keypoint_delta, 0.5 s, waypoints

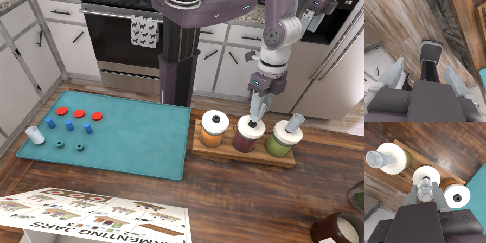R 268 434 432, 10 98 -15, -83 0 -55, 33. L 494 341 766, 0 100 0, -77 0 -63, 94. Base. Camera 641, 6 76 64, 100 -8 0

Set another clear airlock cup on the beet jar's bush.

R500503500493499493508499503 L499500499 B500500500
